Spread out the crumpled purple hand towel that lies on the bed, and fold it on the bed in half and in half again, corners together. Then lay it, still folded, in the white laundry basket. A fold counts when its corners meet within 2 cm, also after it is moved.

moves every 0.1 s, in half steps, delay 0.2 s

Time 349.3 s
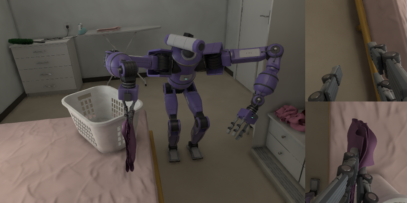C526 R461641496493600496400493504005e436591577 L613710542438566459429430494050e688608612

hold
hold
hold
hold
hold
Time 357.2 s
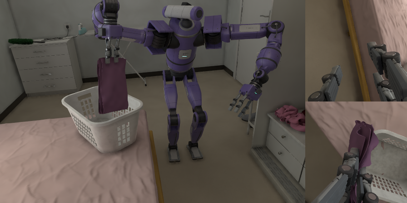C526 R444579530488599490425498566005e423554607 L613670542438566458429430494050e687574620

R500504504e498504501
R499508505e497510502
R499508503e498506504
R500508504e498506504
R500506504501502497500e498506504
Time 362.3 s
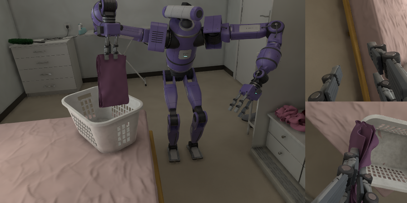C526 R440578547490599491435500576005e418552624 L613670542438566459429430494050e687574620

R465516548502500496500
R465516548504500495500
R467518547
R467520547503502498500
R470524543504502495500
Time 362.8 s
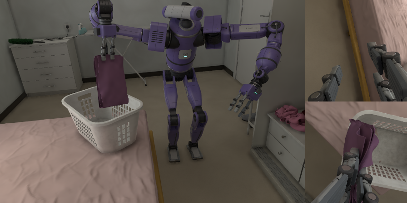C526 R432582558492599493435500576005e415555638 L613670542438566459429430494050e687574620

R475534536504500495500
R478546527502500496500e497504543
R484558521501500495500e499502542
R490566515
R492574510500500496500
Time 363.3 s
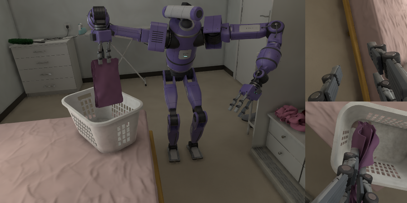C526 R425591567495600496435500576005e414557650 L613670542438566459429430494050e687574620

R492576507499500494500
R492576507499500494500
R495574507500502496500
R495572507500502496500e501502513
R496568505500500496500
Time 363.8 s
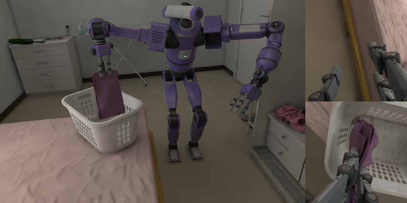C526 R423612570500600496435503576005e413560656 L613670542438566459429430494050e687574620

R496566505498500497500
R499560503496500498500
R501556502496500498500
R501556502
R501556502498500497500
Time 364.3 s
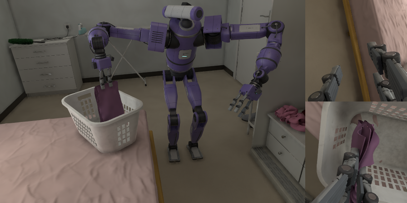C526 R422630571504600495435506576005e413561658 L613670542438566459429430494050e687574620

R501554502e500500496
R500554500496500498500e500498496
R500554500
R501550502
R501532502497502499500
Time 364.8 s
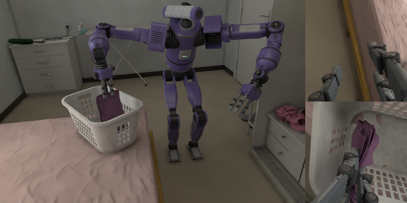C526 R423646572506600493435509575005e413562657 L613670542438566459429430494050e687574620

R500510500
R500498500499500498500
R500498500
hold
hold
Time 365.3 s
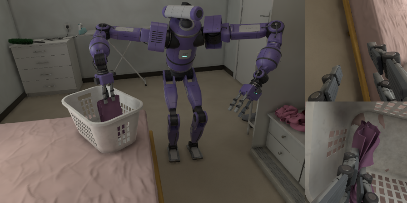C526 R423651572506599492435510576005e413563656 L613670542438566459429430494050e687574620

hold
hold
hold
hold
hold
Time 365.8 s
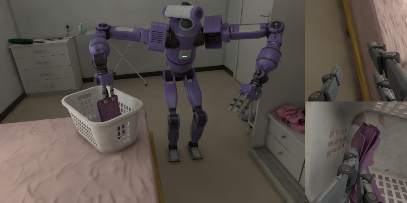C526 R423651572506599492435510576005e413563656 L613670542438566459429430494050e687574620

hold
hold
hold
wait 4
R505514497502500503500
R509528495505500504500
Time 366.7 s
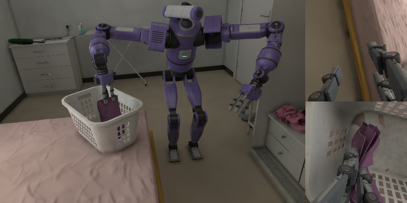C526 R423651572506599492435510576005e413563656 L613670542438566459429430494050e687574620

R508534493505500504500
R506532494505500504500
R501528502505500504500
R495526507e498512497
R489524513e498518508
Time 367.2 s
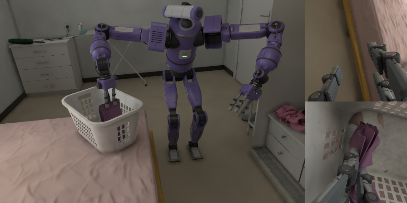C526 R424660571502600497435504576005e413562648 L613670542438566459429430494050e687574620

R485522518
R483522522
R483522522
R483522522
R481524523
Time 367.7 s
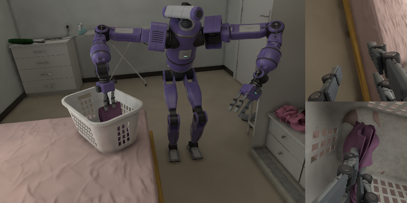C526 R420666575502600497435504576005e412565652 L613670542438566459429430494050e687574620

R481524523
R481524523497502499500
R480524521496502498500
R481526523
R481526523499500498500
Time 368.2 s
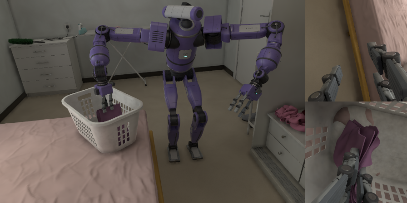C526 R415673582503600495435505576005e412567656 L613670542438566459429430494050e687574620

R480526521496500498500
R481526523
R483526522497500499500
R483526522496500498500e501508513
R482526520
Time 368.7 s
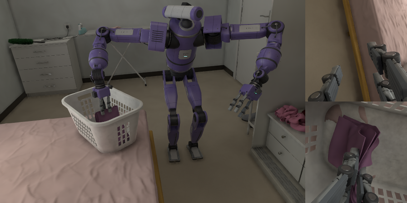C526 R410680588505600493435508576005e412570660 L613670542438566459429430494050e687574620

R482528520496500498500
R482528520496500498500
R483528522495500496500
R483526519
R491516512
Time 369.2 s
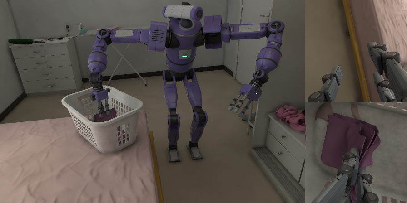C526 R405688593508599490435513575005e413574664 L613670542438566459429430494050e687574620

R498506504
hold
hold
R500498500499500498500
hold
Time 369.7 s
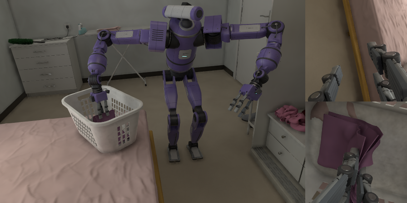C526 R404690595508599490435513575005e413575665 L613670542438566459429430494050e687574620

hold
hold
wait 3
R493512509497500499500
R486524515495500496500
R482530520494502494500
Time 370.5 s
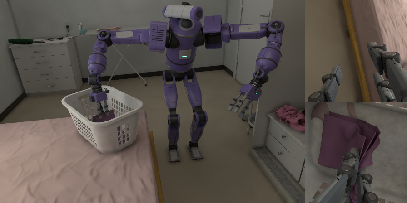C526 R403691595509599489435514575005e413576666 L613670542438566459429430494050e687574620

R482528520495502496500
R483528519495500496500
R483528519495500496500
R483528522494500497500
R483526522494500497500
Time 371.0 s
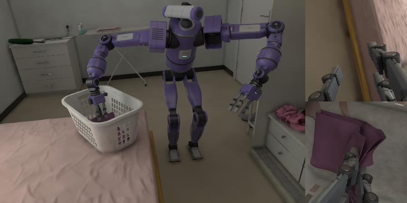C526 R398699601513598484437521574005e414586672 L613670542438566459429430494050e687574620

R483526519495500496500
R484528516495500496500
R485528518495500496500
R484526521495500496500
R485526518494500497500
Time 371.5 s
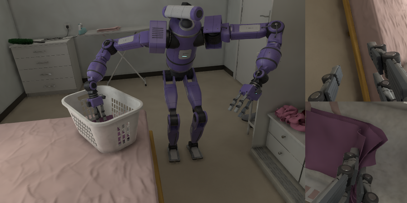C526 R394706606517596479437527573005e417595676 L613670542438566459429430494050e687574620

R484526516493500495500
R484526516494500494500
R487526517494502494500
R487526517494502497500
R486522515494500497500
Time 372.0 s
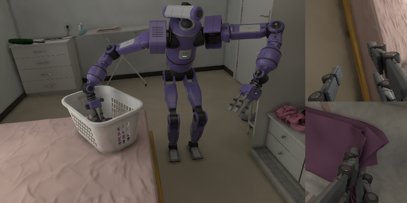C526 R390714611522594474439534571005e421606678 L613670542438566459429430494050e687574620

R492514510
hold
R500500500
hold
hold
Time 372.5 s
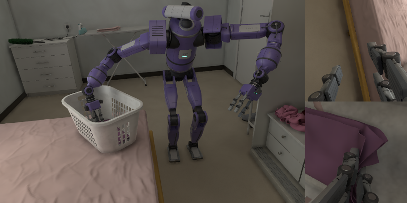C526 R388717613523593471439537570005e422610679 L613670542438566459429430494050e687574620

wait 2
R500500500499500498500
R498500501
R492502502499500498500
R487506501498500497500
R482508501496500498500
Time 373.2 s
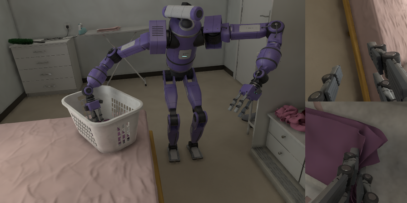C526 R387717613524593471440538570005e422611678 L613670542438566459429430494050e687574620

R483506503496500498500
R481506504496500498500
R483506503496500498500
R483506503496500498500
R483506503496500498500
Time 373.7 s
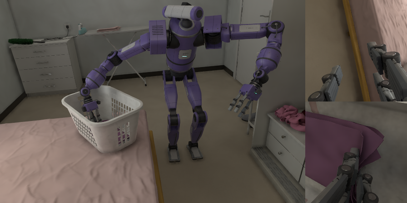C526 R383719614527591468441542569005e423616674 L613670542438566459429430494050e687574620

R489504502
hold
hold
hold
hold
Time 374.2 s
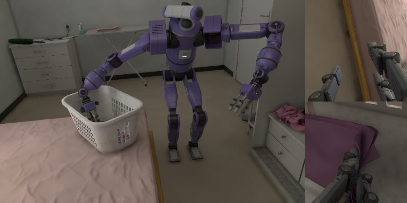C526 R380720614528590467441543568005e423618672 L613670542438566459429430494050e687574620

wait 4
R497506502
R496512505
R499514505
R499514505
R497514506
R497514506
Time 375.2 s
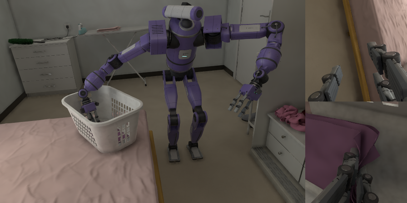C526 R380722615528590467441544568005e424620670 L613670542438566459429430494050e687574620

R497514506
R497512506
R498508504
hold
hold
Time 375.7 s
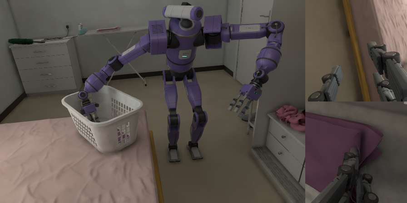C526 R379726617528590466441544568005e425623668 L613670542438566459429430494050e687574620

hold
R500500500
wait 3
R501504502
R503506505
R504508507
R502508508
R503508505
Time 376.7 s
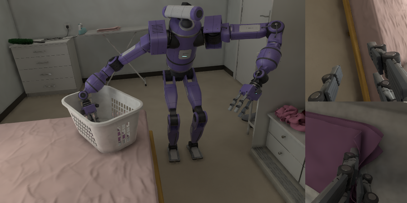C526 R379726617528590466441544568005e425624668 L613670542438566459429430494050e687574620

R503508505
hold
hold
hold
hold
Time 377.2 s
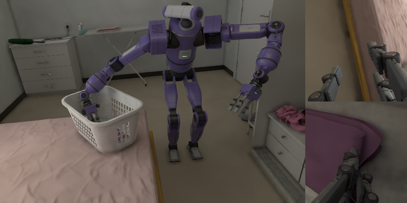C526 R380728619528590466441544568005e426625668 L613670542438566459429430494050e687574620

R500500500502500499510
R500500500502500499509
R500500500
R500498500501500502500
hold
R500496500501500502516
R500496500
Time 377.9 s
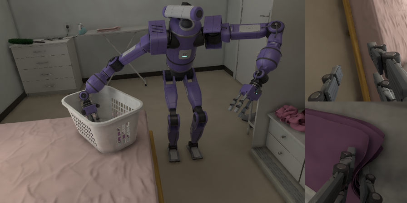C526 R380727619528590467441543569014e426624669 L613670542438566459429430494050e687574620

R498496501
R498496504503500501500
R498494504
R498494504502500503500
R496496505502500503500e493486504
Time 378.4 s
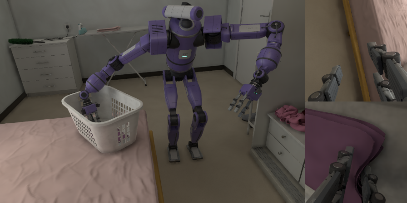C526 R379726619527591468441542569030e425622670 L613670542438566459429430494050e687574620

R493498509505500504500
R490498511507500505500
R489500513507500505500
R487500514506500506500
R487500514507500508500
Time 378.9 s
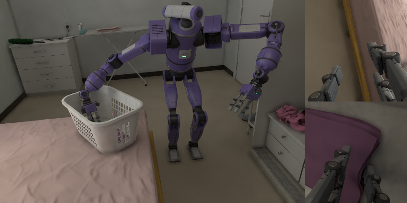C526 R377726621523593472440536571030e424619671 L613670542438566459429430494050e687574620

R489500513509500507500
R489500513509500507500
R487502514509500507500
R486500513509500507500
R490500511506500506500
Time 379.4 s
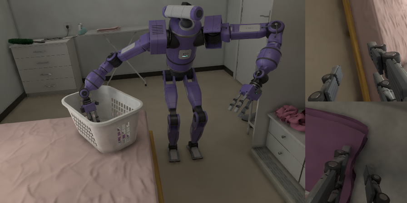C526 R374726625517596479438527573030e422616672 L613670542438566459429430494050e687574620

R495500507
hold
hold
hold
hold
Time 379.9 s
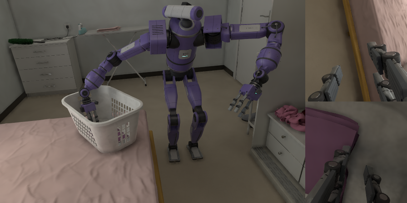C526 R372726627514597482437523574030e422615672 L613670542438566459429430494050e687574620

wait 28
R498494504504500502500
R494488506507500505520
R494484506507500505500
R496486505505500504500
R496486505505500504500
R498488504
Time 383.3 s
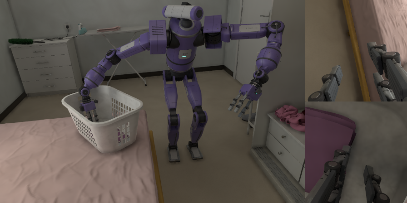C526 R371723628511599487436517575033e421610673 L613670542438566459429430494050e687574620

R498488504503500501500
R498488504501500502500
R498492501501500502500
R500498500
hold
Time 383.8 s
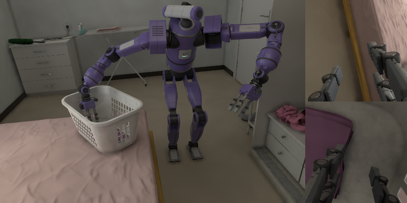C526 R371720629509599489436514575050e420607675 L613670542438566459429430494050e687574620

hold
R513500486
R524502474
R529502467
R529502467
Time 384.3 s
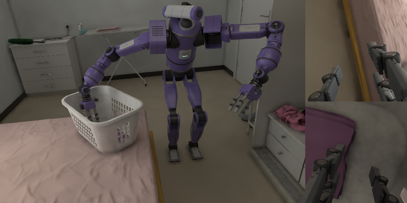C526 R373720626509599489436514575050e419606674 L613670542438566459429430494050e687574620

R529500467
R527502470
R525502471
R523504475
R513510486
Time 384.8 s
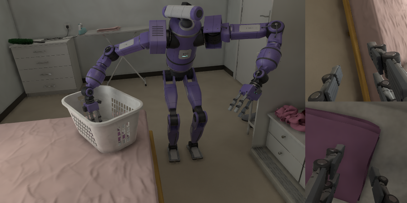C526 R381721618508599489436514575050e418604672 L613670542438566459429430494050e687574620

R504514495
R497514499
R495512499
R495510499
R496508500
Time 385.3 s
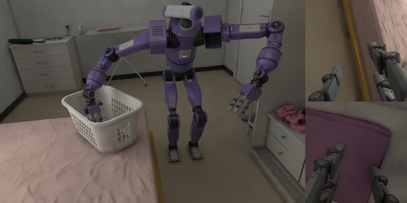C526 R382724616509599489436514575050e419607670 L613670542438566459429430494050e687574620

R496508500
R496508498
R497508499
R498508501
hold
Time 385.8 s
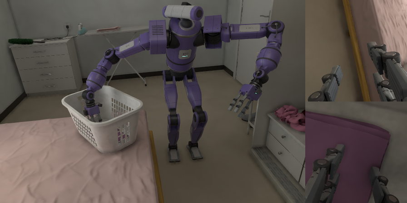C526 R381726615509599489436514575050e419610669 L613670542438566459429430494050e687574620

hold
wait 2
R497492499e494486497
R498482501e491478501
R498478501
R498480504
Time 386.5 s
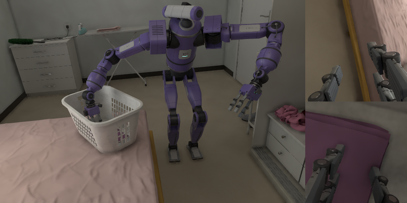C526 R381725615509599489436514575050e418608669 L613670542438566459429430494050e687574620

R489486513
R483490522
R477494528
R474494531
R474496531
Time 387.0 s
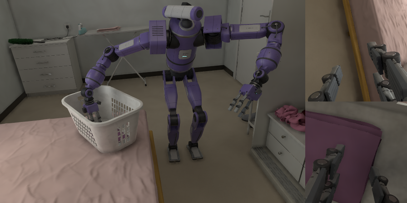C526 R378721619509599489436514575050e418606671 L613670542438566459429430494050e687574620

R473494530
R474494531
R476496530
R485498518
hold
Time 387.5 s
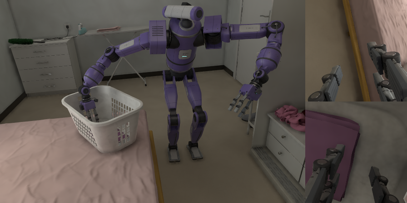C526 R371720627509599489436514575050e419607673 L613670542438566459429430494050e687574620

hold
hold
R505498493501484502530
R512498484502470503500
R514496480502464503500
R513496483500464504500
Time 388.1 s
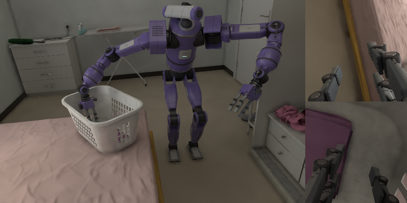C526 R370719628509599490430513570050e419606673 L613670542438566459429430494050e687574620

R515496482500464504500
R514496480502466503500
R512496481502466503500
R512498481502464503500
R510500485502464503500
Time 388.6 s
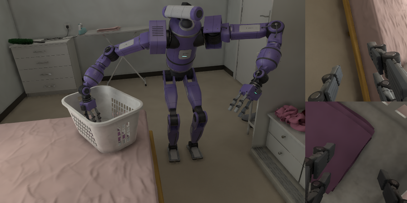C526 R374718623507600494410509543080e418604671 L613670542438566459429430494050e687574620

R509500483499466503530e496492489
R507500484499466503500
R505500485501464502500
R506504487503464501500
R504504486501466502500
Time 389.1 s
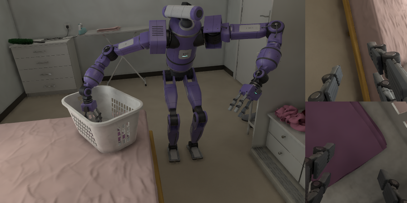C526 R376718618506600497401506511089e417603668 L613670541438566458429430494050e687574620

R503504485500466500500
R502504487500466500500
R500504488501466502500
R500504488501464502500
R500506488500464500500
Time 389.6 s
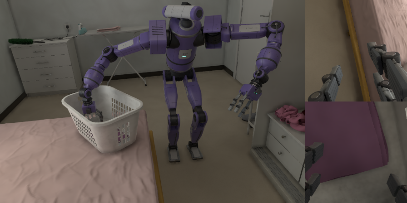C526 R377719615505600500403505477110e416605664 L613670542438566459429430494050e687574620

R500506488500466500500
R500506488501466502500
R498506489501466502500
R498510489500470500500
R499514491500478500500
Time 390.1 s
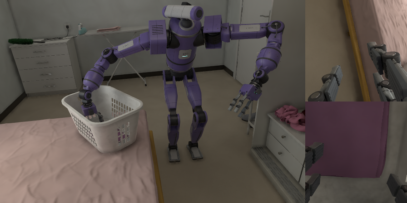C526 R377721611504600502416505446110e416607661 L613670542438566459429430494050e687574620

R499518494501488502500
R498520497
R498524497500500500500
R496524498
R496514498
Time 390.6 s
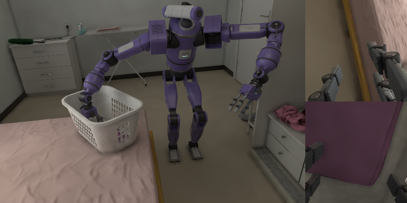C526 R377725610503600503424505435110e418612658 L613670542438566459429430494050e687574620

hold
hold
hold
R500502500
R500506500
R500510500
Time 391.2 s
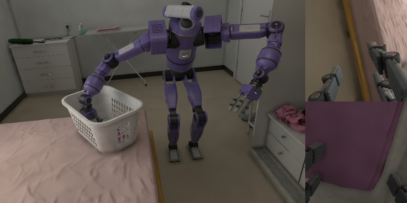C526 R376728609503600503424505435110e418614657 L613670542438566459429430494050e687574620

R500510500
R500510500
R500508500
R500506500
R500506500
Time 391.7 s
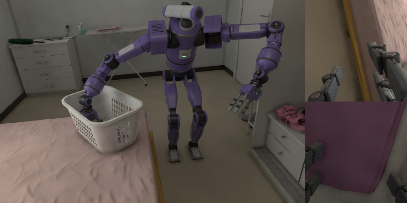C526 R376730609504600503424505435110e419616656 L613670542438566459429430494050e687574620

R500508500
R500508500
R500506500
R500506500
hold
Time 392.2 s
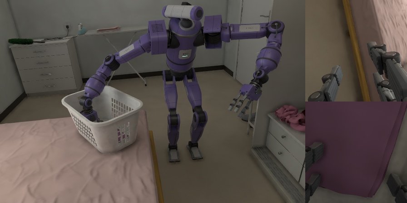C526 R376732609503600503424504435111e420618655 L613670542438566459429430494050e687574620

R500500500500500500500
hold
hold
hold
hold
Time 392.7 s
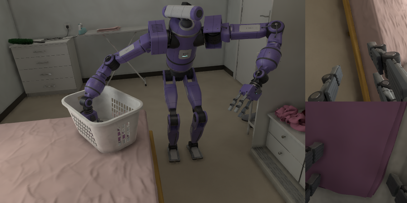C526 R376732609503600503424504435110e420618655 L613670542438566459429430494050e687574620

hold
R503502501502500499500
R505502504
R507502505
R509502507
R510502508
R510502508
